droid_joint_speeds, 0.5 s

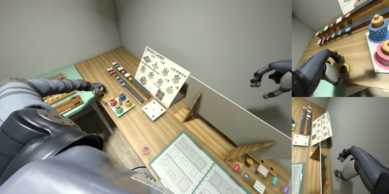R joints 95 54 -75 110 85 -72 23, 530 -170 442, 0 0 -100, 82 57 0, 35, tips 15 22 124, 24 72 125, 7 71 125, -10 40 66, -22 39 60. L joints 21 75 -62 65 120 -13 -32, 437 625 31, 0 0 -100, -99 -14 0, 52, tips 15 -13 124, 24 -80 125, 6 -80 125, -10 -40 66, -22 -39 59. Torso joints 842. Base. Head 30 52. Camera 116 38 727, 53 31 -79, 50 -87 0

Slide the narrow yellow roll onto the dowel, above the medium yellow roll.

[0.00, 0.00, 0.00, 0.00, 0.00, 0.00, 0.00, 0.65, 0.000, 0.000, 0.000, 0.000, 0.000, 0.000, 0.000, 0.000, 0.000, 0.000, 0.000, 0.000, 0.000, 0.000, 0.000, -0.07, -0.08, 0.09, -0.10, 0.07, -0.02, -0.14, 0.50, -0.001, 0.006, 0.000, 0.002, -0.002, 0.000, 0.000, 0.001, 0.000, 0.000, 0.001, 0.001, 0.002, 0.000, 0.002, 0.000, 0.000, 0.000, 0.000, 0.00, 0.00]
